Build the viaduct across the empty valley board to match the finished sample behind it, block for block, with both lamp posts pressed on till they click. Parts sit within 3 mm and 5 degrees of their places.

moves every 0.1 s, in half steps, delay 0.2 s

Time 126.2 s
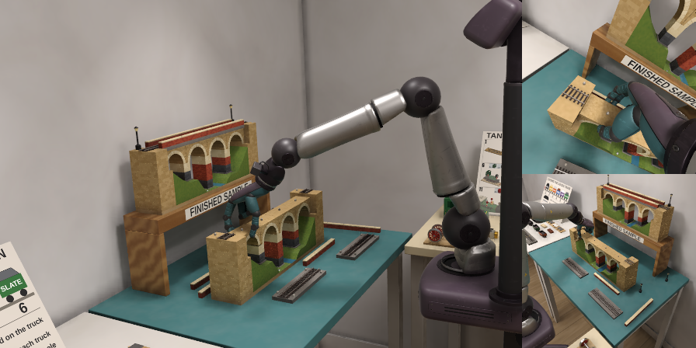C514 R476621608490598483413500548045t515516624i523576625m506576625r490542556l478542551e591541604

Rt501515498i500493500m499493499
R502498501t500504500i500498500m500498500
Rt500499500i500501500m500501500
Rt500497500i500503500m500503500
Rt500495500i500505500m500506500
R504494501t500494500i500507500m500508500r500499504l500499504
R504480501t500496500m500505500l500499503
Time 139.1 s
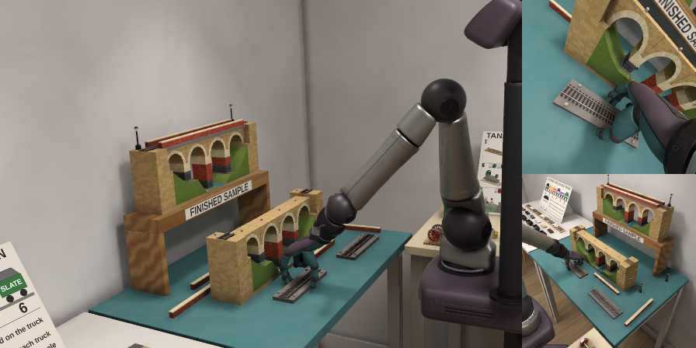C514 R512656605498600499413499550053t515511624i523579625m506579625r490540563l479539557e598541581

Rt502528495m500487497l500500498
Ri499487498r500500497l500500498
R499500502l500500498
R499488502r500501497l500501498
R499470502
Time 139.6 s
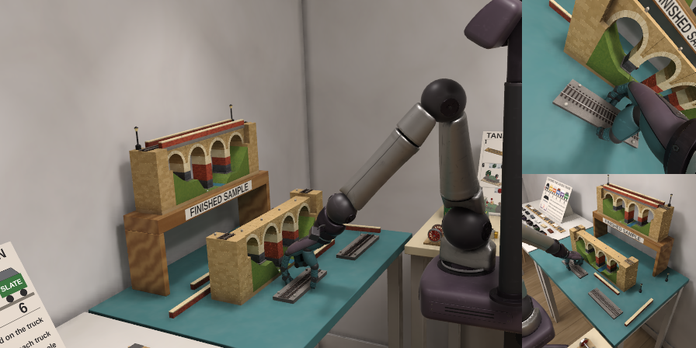C514 R512656605498600499413499550052t515512624i523579625m507579625r490540560l479540554e598541581

R499444502
R501424503m499488497r500501499l500501498
R499402504
R494388504
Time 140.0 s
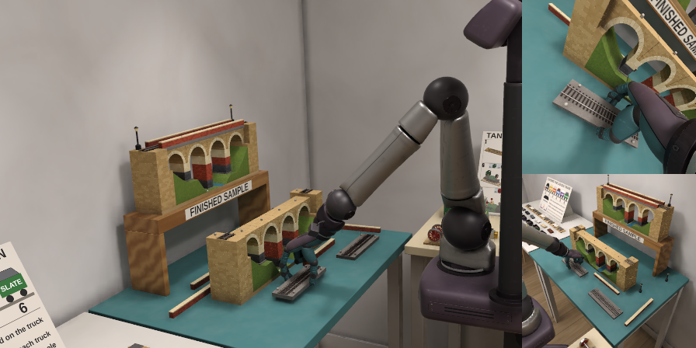C514 R512651605498600499413498550052t515512624i524579625m507579625r490541558l479541552e604538586

R489378507r499501499
R484374511
R473374517
R460380525
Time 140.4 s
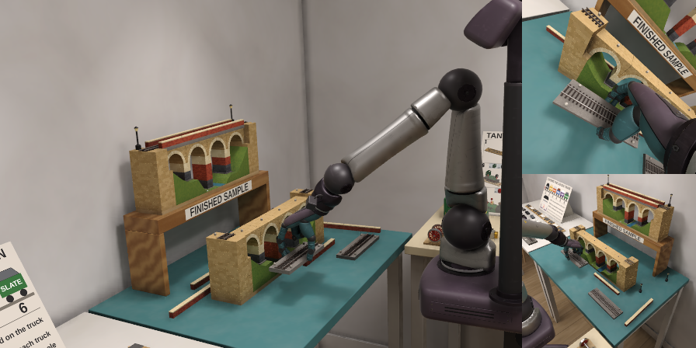C514 R511632606497600499413498550052t515512624i523579625m506579625r490542556l478541551e615536597

R438404536
R417432546
R407462552
R410482550
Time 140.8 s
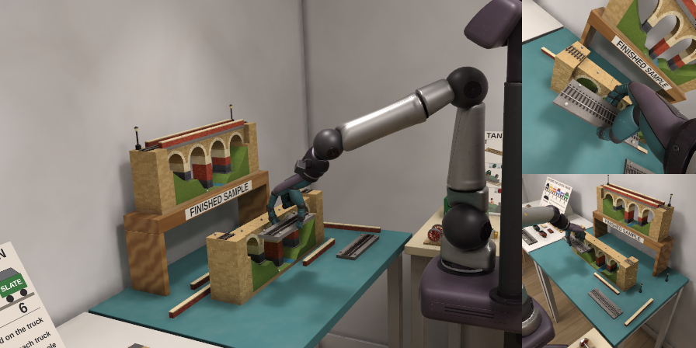C514 R503613610498600499413498550052t515512624i523579625m506579625r490542556l478541551e612536596

R423498542
R438510534
R460522518
R480528508
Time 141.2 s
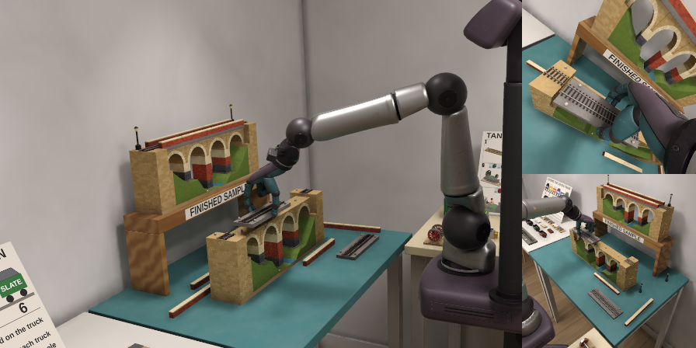C514 R487610618498600499413499550052t515512624i523579625m506579625r490542556l478541551e597539590

R496522499
hold
hold
R502498501
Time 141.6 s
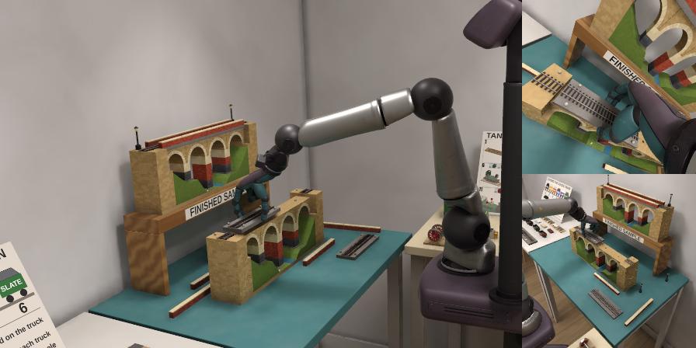C514 R483614619498600499413498550052t515512624i523579625m506579625r490542556l478541551e593540589

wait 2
R501498498
R497500495501500498500
R498504493
R499508496
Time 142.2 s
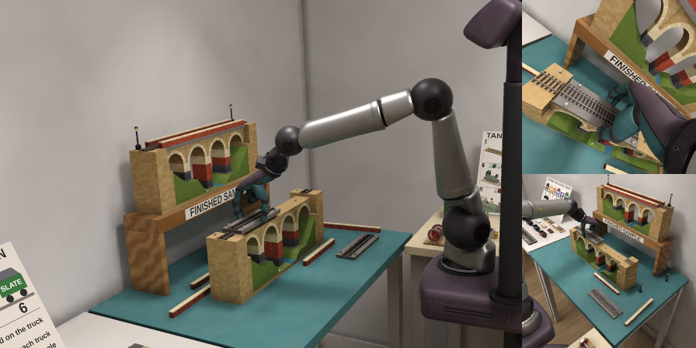C514 R483614619498600499413498550052t515512624i523579625m506579625r490542556l478541551e593541588

R501510498
R502512501
hold
hold
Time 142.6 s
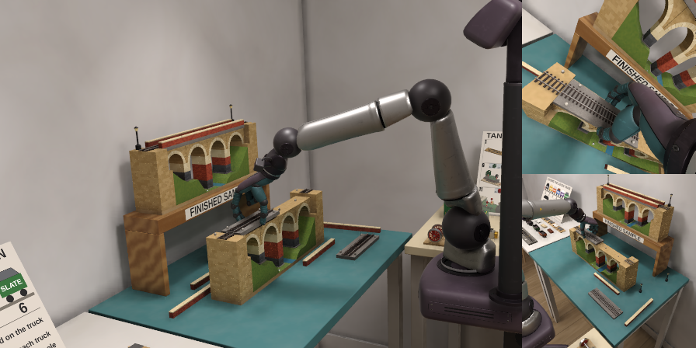C514 R482616618499600500413499550052t515512624i523579625m506579625r490542556l478541551e592541588

hold
Rt501523496i499490499m500490498
Rt500509500i500496500m500496500
Rt500499500i500501500m500501500
R502496501t500497500i500503500m500503500
Rt500496500i500505500m500505500
R502494501t500493500i500508500m500508500r500498503l501498502
R502480501t500495500i500506500m500506500r500498506l500498505
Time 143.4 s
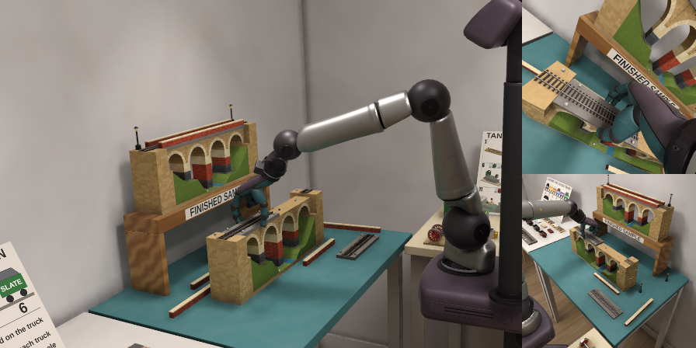C514 R482617618499600500413499550058t515509624i524582625m506582625r490542556l478541551e592541588

R504464501t500507500i500493500m500493500r500499509l501498508
R522448503500506500500t500512500i500488500m500488500
R546444507500514500500t500512500i500489500m500488500
R572462511500526500500t500511500i500488500m500487500
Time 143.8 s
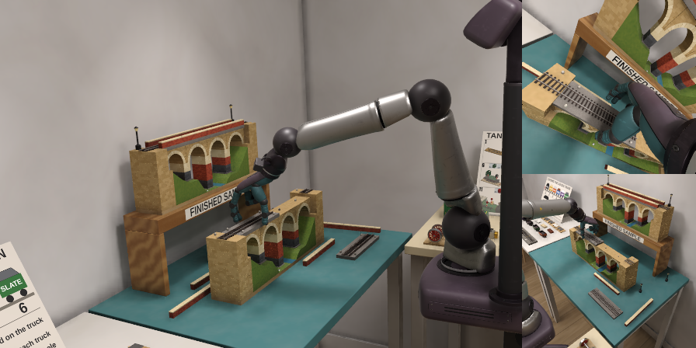C514 R482613618499600500413499550060t515508625i524583626m506583626r490540564l479539557e593540588

R588486514500536500500t500510500i500489500m500494500l500500501
R592508514500542500500t500510500i500494500m500494500
R590518513500544500500t500501499i500498499m500497499
R588524514500546500500t501508498i499494499m500492498r500500498l500501498
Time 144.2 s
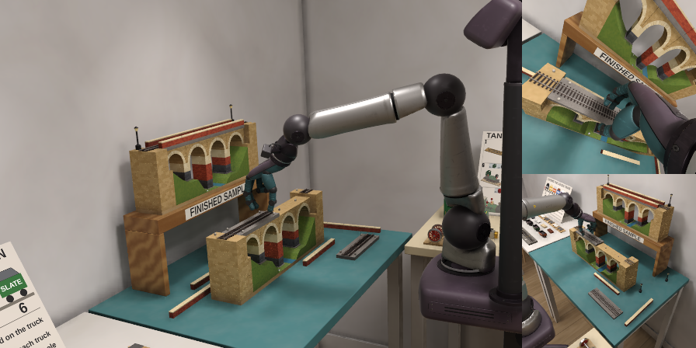C514 R494608620498600500422499563032t515522625i524568626m506570626r490541566l479539559e605537591

R584526513501546498500t500503499i500497499m500498499r500499500l500501500
R584528513499546497500t501512498i500495499m500496499r500500498l500500498
R582530512499546497500t500499501i501503501m500502501r500500501l500500501
R583532517501546498500t500502500i500499500m500499500r500501500l501500500
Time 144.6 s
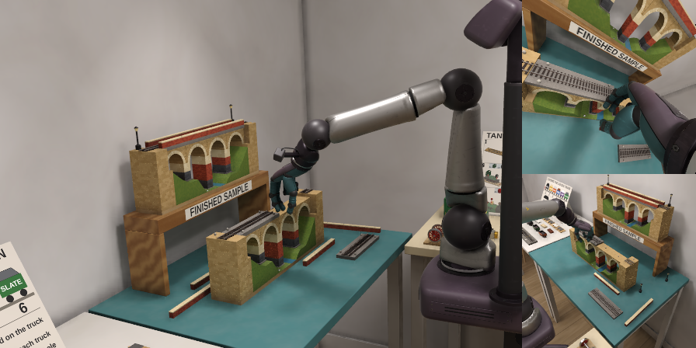C514 R509612622498600500442499581020t515529623i523564624m506564624r490540565l478539559e614536596

R580534518501546498500t499495502i500503501m500503501r500500502l501500501
R579536524501546498500r500500501
R575538529501546498500
R568542537501546498500t500499500
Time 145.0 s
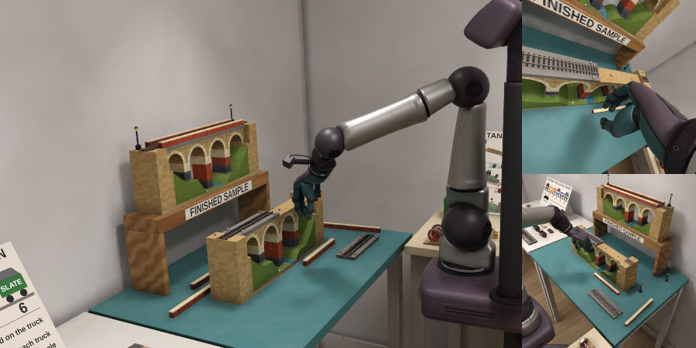C514 R523617625499600500466499594021t515529624i524565625m506565625r490540566l479539559e619536601

R562546543498546499500
R548548552498546499500
R535550560500546500500e451502450
R516550566501546498500e419508425
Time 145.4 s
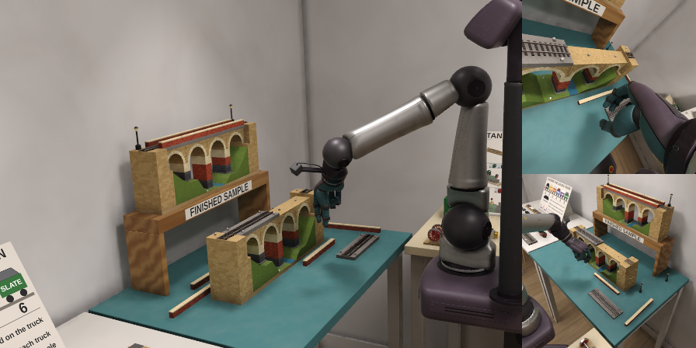C514 R534625631499600500493500600024t515528625i524566625m506567625r490540566l479539559e619536600

R498548569501546498500
R485546571500546500500
R478544573500546500500
R476546574500542500500
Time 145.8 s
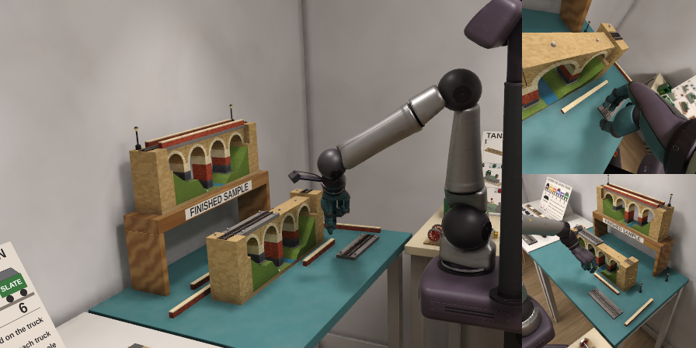C514 R536634642500600500521500598024t515527625i524566625m506567625r490540566l479539559e603538587

R476548574500538500500
R481550565500528500500
R484550554499520502500
R491546533
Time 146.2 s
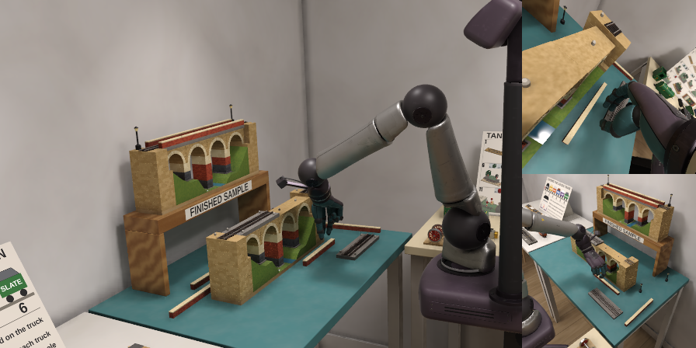C514 R532642655500600500545500590024t515527625i524566625m506567625r490540566l479539559e581547582

R499538516
R501524504
hold
hold
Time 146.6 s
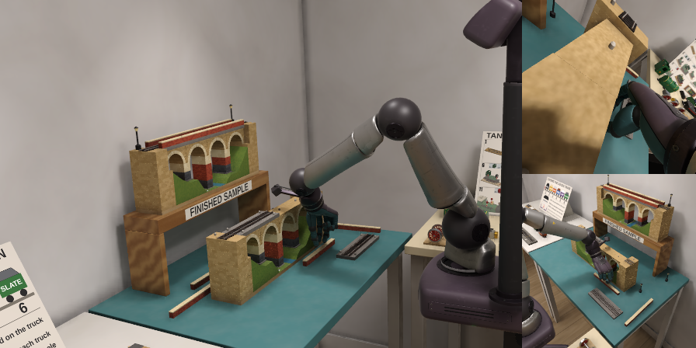C514 R530650660500600500550500587024t515527625i524566625m506567625r490540566l479539559e573551583

hold
R502502501
R500506500
R502510501
R502510501
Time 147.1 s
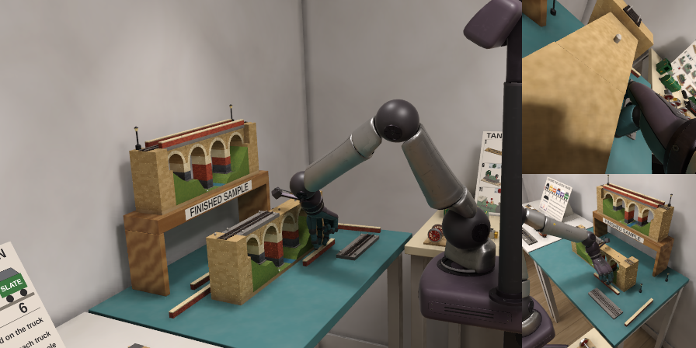C514 R530651660500600500550500587024t515527625i524566625m506567625r490540566l479539559e572551583

R502510501
R502508501
R502508501501500498500
hold
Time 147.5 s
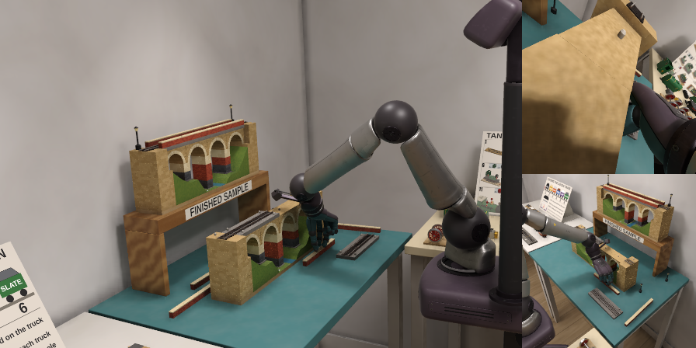C514 R530652660499600500550500587024t515527624i524566625m506567625r490540566l479539559e571551583

hold
R510508509
R515508520
R520508528t501500500
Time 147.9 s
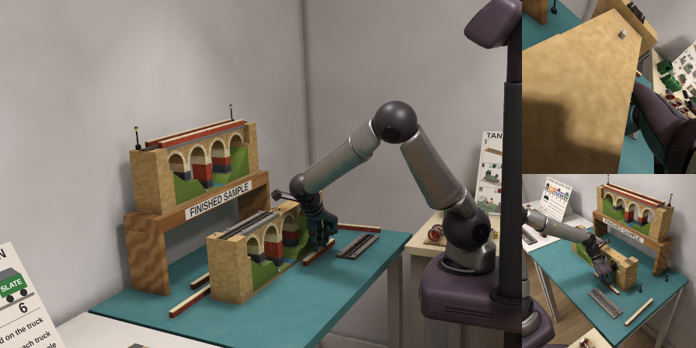C514 R530652660500600500550500587024t514527624i523566625m506567625r490540566l479539559e571552583

R523508533
R525508533t501504499
R524508535t501506499
R524508535t501507499
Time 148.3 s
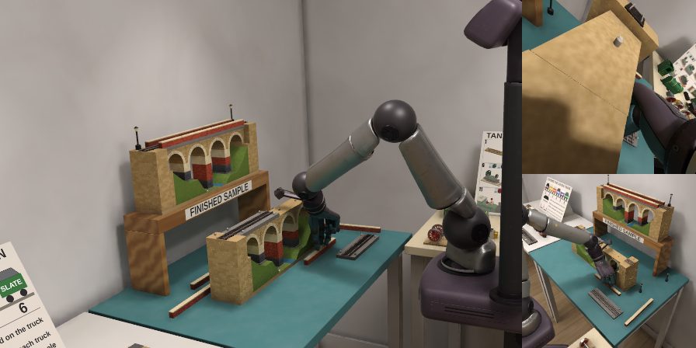C514 R532652665499600500550501587029t515523625i524566625m506567625r490540566l479539559e571551586

R524506535t501505499
R523506533t501507499i500498499m500498499r500500499l500500499
R523506533t501511498i500495499m500496499r500500497l500500497
R523506533m500495499
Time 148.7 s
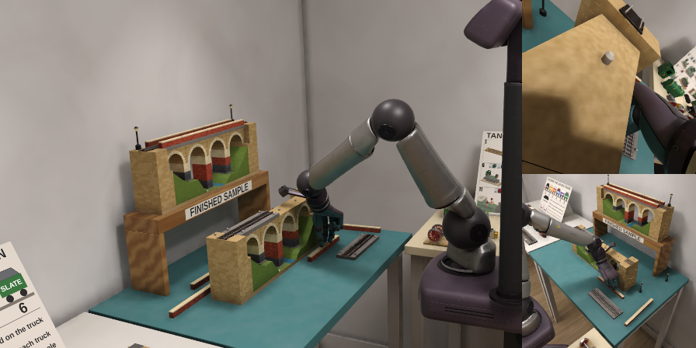C514 R536652671500600500550501587025t515525624i524566625m506566625r490540566l479539559e571551588

R524506535t500508498r500500497l501500497
R524506535t500503500i499500500m500499500r500500497l501501498
R522504535t500500501i500502500m500502500l501501498
R523504533t500498501m500503501r500500497l500500498
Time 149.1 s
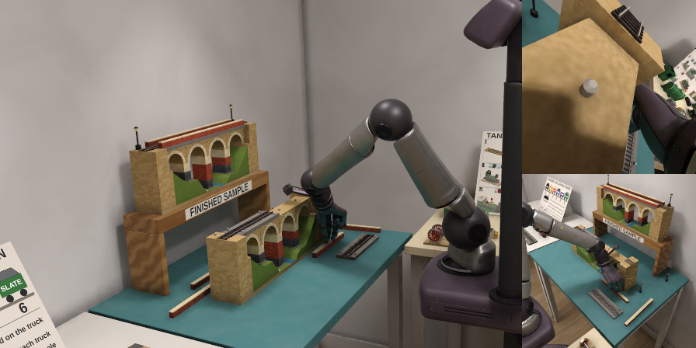C514 R539652677500600500550500587012t516534622i523561625m506561624r490540562l479540556e570551591

R523504533t500498501i500502501r500501498l500501499
R523506533t500494501i500503501m500503501r500500503l500499502
R522506530t500494501
R516506522t500496501r500500502l500499502
